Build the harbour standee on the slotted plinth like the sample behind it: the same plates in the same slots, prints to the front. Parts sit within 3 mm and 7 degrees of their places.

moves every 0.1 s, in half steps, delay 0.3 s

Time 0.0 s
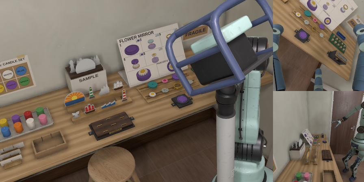C539 R583727575455556569579490560142t500418647i571541647m429541647e583644465

hold
B503499498
B511495492
B522490485
B532486478
B541482471
B549477465
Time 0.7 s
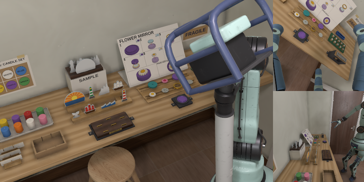C539 R584727577456556570580489559142t500418647i571541647m429541647e582644466

B554475462
B558473459
B559472458
B558472458
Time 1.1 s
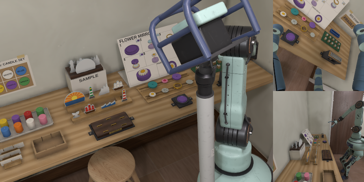C539 R587727597462556574585490551142t500418647i571541647m429541647e576644484

B556474460
B552476463
B546479467
B538483473
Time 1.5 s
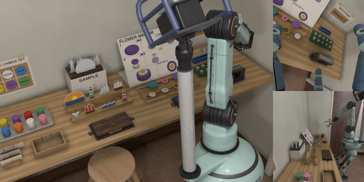C539 R595727623472556578591490540142t500418647i571541647m429541647e571644512

B529487480
B518492487
B508497494
hold
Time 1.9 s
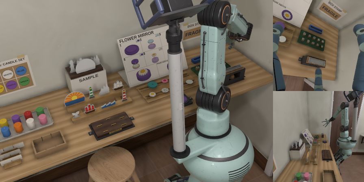C539 R603728642479556580594490532142t500418647i571541647m429541647e568644535

hold
hold
hold
hold
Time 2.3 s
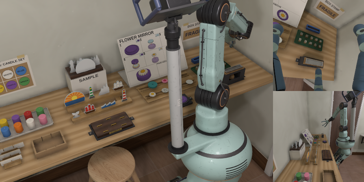C539 R605727644481556581595490530142t500418647i571541647m429541647e568644541

hold
hold
R494492501498500501500
R483482501497498503500
R461474502496498506500
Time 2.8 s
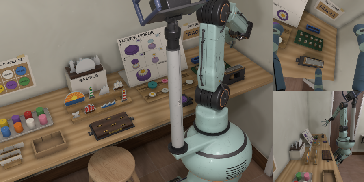C539 R605727644481556581595490530142t500418647i571541647m429541647e568644540

R439472506493496510500
R417474507489494514500
R403478509486494517500
R397482510484494518500
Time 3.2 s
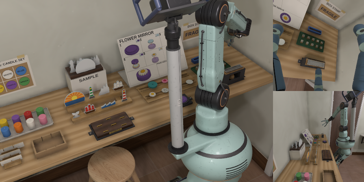C539 R601724644479557579595493531142t500418647i571541647m429541647e566643537

R395484511482494519500
R395488511482494519500
R395492511481492520500
R394494509479492521500
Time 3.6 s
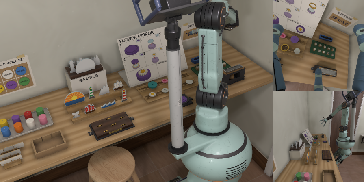C539 R580719646469562572594507534142t500418647i571541647m429541647e564643531

R397496510477492522500
R395498511475492522500
R395500511475492522500
R393502512474492521500
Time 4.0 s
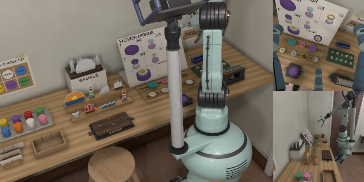C539 R554717648455567560589527536142t500418647i571541647m429541647e567643532

R393502512474492521500
R394504513473494519500
R396506513472494520500
R395508511472492520500
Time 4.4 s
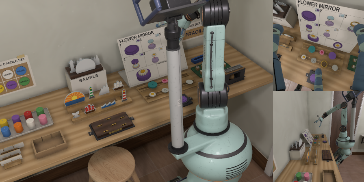C539 R534717650444569546583545534142t500418647i571541647m429541647e568643539

R393510512473492517500
R394512513474494514500
R394514513474494514500
R394516513474494514500
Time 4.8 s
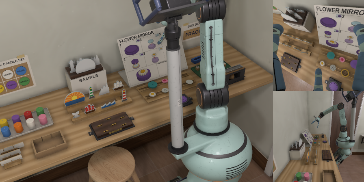C539 R510718652433569529574561526142t500418647i571541647m429541647e566646552

R398520512475494512500
R412518510480494509500
R431516508484496509500
R446512507488498508500
